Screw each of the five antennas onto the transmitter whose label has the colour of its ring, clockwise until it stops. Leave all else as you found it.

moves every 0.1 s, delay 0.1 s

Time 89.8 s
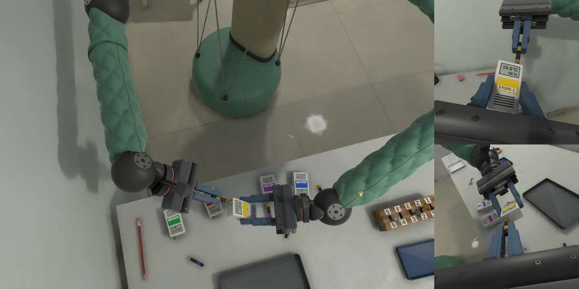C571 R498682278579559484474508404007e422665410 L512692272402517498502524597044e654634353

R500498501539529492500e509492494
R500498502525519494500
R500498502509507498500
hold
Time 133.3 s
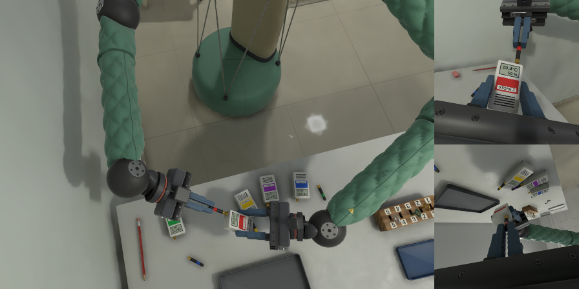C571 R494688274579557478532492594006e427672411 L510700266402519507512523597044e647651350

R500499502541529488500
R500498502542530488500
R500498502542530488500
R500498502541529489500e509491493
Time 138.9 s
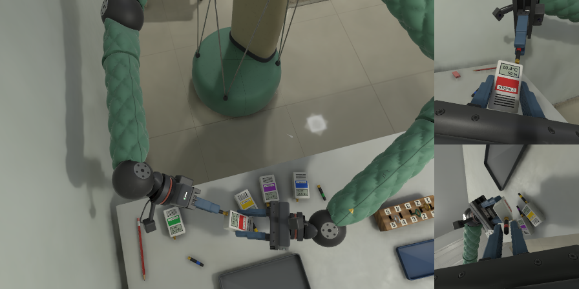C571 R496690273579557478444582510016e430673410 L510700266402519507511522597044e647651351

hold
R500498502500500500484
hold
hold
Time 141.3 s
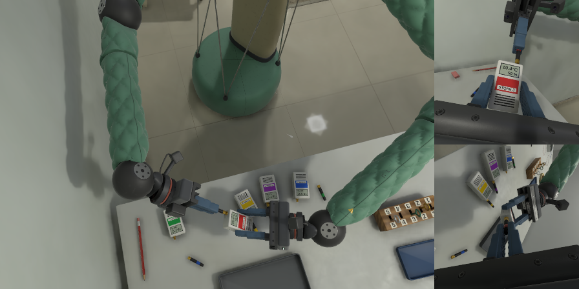C571 R496690273579556477557418498007e429671410 L510700266402519507512523597044e647651350

R501497503543530488500
R500497503543529488500
R501497503543530488500
R501497503544531488500e509491493
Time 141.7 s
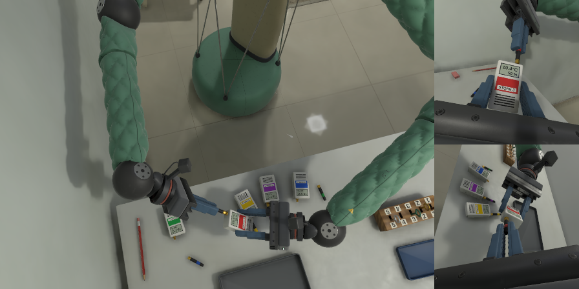C571 R496690273579557478526436428007e428671410 L510700266402519507512523597044e647651351

R501497503543530488500
R500497502542529488500
R501497502542530488500
R501497502543531488500e508491494
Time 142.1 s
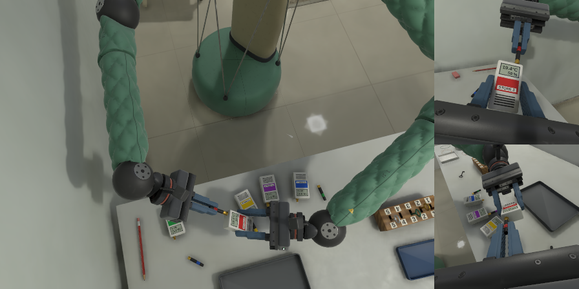C571 R496690273579557478478494403007e428670410 L510700266402519507511522597044e647651351

R501497503542530488500
R500497502539528489500
R500497502524518493500
R500497502510507497500
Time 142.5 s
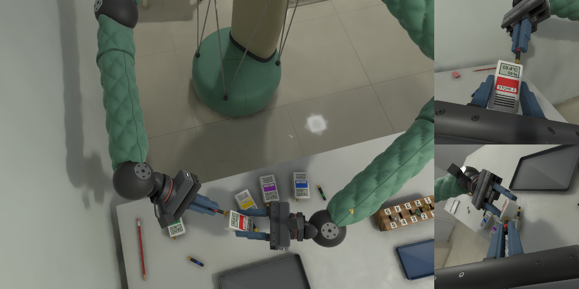C571 R497690273579557478444553436007e427669410 L510699266402519507511522597044e647651351

hold
hold
R500498502499500500510
R500498502499500500509
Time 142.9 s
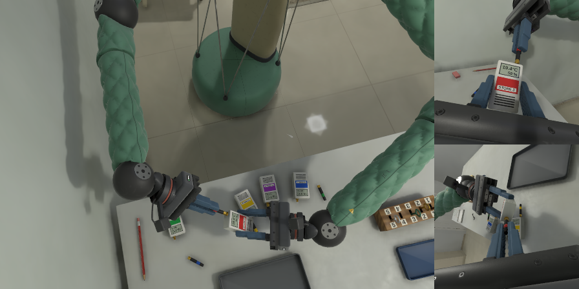C571 R497690273579557478442560445007e427669410 L510699266402518507511522597044e647651351

hold
hold
R499498502491493503500
R499498502474481507500
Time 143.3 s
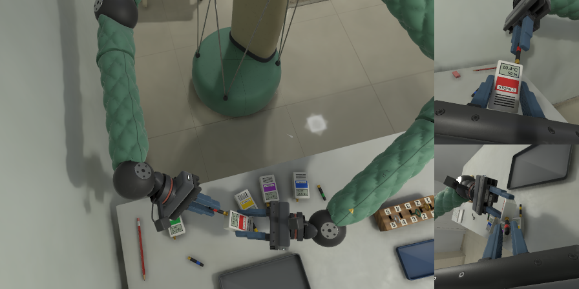C571 R497690273579557478442558443016e427669410 L510700266402519507511522597044e647651351

R500497502462473510500
R501498502457469512500e512494494
R501498502457469512500
R499498501457469512500
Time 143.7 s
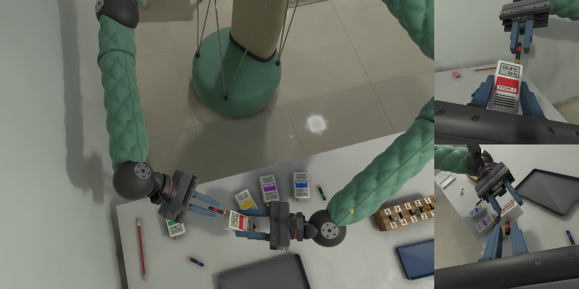C571 R497690273579557478469507405016e427670410 L510700266402519507511522597044e647651351

R500498502457469512500
R500497502457470512500
R500498502457470512500e510494494
R500498502457469512500
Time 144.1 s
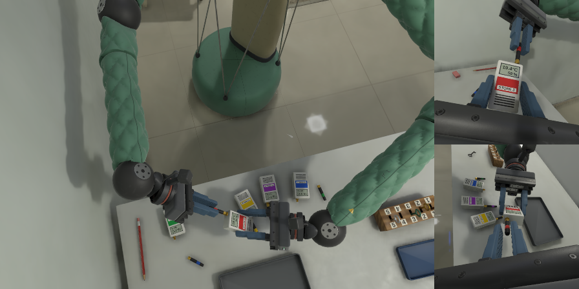C571 R497690273579557478517445418016e428671410 L510700266402519507511522597044e647651351

R499497502457469512500
R500498502457469512500
R500498502458470512500
R500498502457470512500e509494494
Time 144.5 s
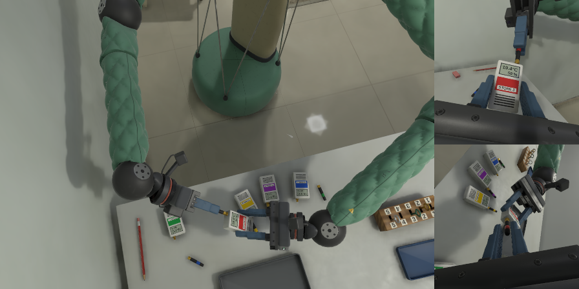C571 R497690273579557478554418482016e429671410 L510700266402519507511522597044e647651351

R500498501457470512500
R499497501457469512500
R500497502458470512500
R500498502457469512500
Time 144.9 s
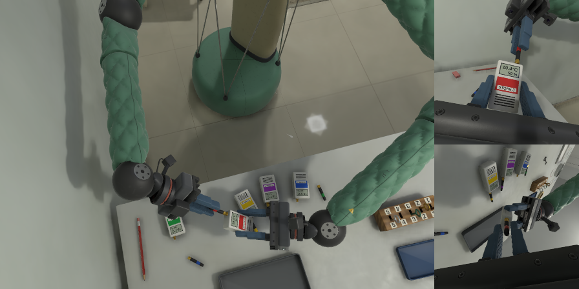C571 R496690273580557478558441556016e429671410 L510700266402519507511522597044e647651351

R500498502456469513500e510493494
R500498502457470512500
R499498502456469512500
R500498502457470512500
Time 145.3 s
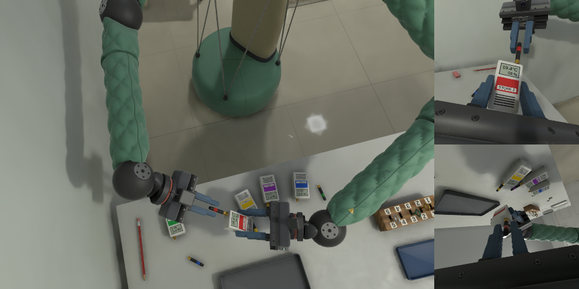C571 R496690273579557478526501597016e429672410 L510700266402519507511522597044e647651351

R500498502457469512500e510493493
R500498502457469512500
R500498502457470512500
R500497502458470512500
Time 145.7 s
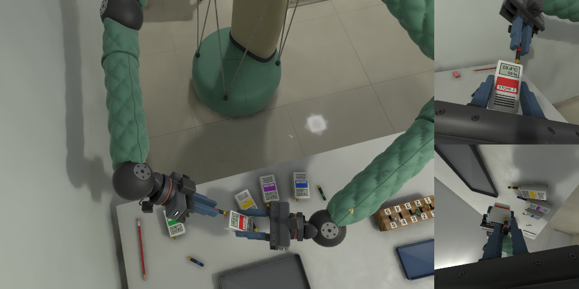C571 R496690273580557478478561576016e430672410 L510700266402519507511522597044e647651351

R500498502457469512500e510492494
R500498502457469512500
R499498502466477509500
R500497502483489505500
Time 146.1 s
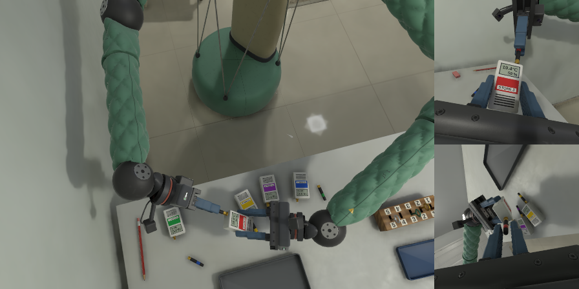C571 R497690273579557478444582511016e430672410 L510700266402519507511522597044e647651351

hold
R500498501500500500500
R500498501500500499484
R500498502
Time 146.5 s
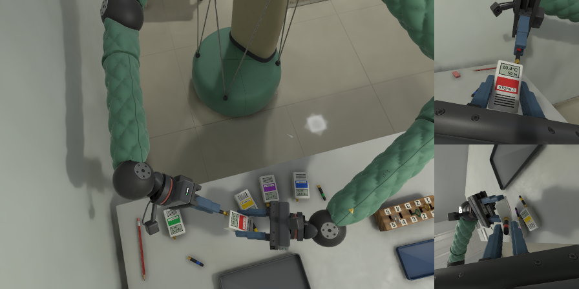C571 R497690273579557478442581500016e430673410 L510700266402519507511522597044e648651351

R500498502500500500500
hold
hold
hold
R500498502510507497500
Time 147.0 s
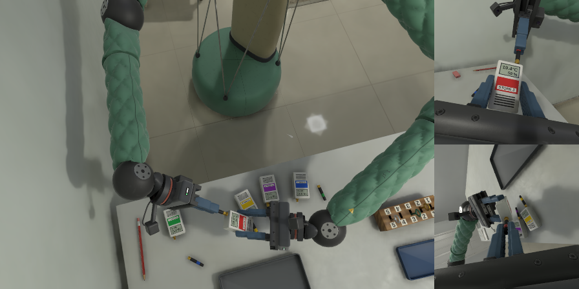C571 R497690273579557478442581500007e430672410 L510700266402519507511522597044e648651351

R500498502527519493500
R500498502539528489500e508491494
R500498502542530488500
R499498502543531488500
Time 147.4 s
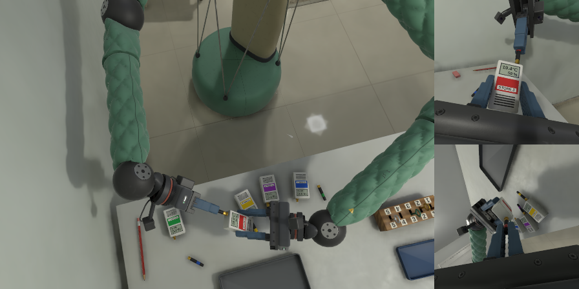C571 R497690273580557478455579541007e430672410 L510700266402519507511522597044e647651351

R500498502543531489500
R500498502543531488500
R500498502542530488500
R499499502543530488500e509490493
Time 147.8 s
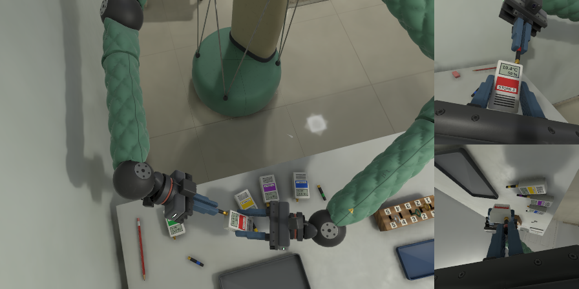C571 R497690273579557478499538592007e430672410 L510700266402519507511523597044e647651351

R499498502543530488500
R499498502542530489500
R500498502543530489500
R500498502543530488500e510491493
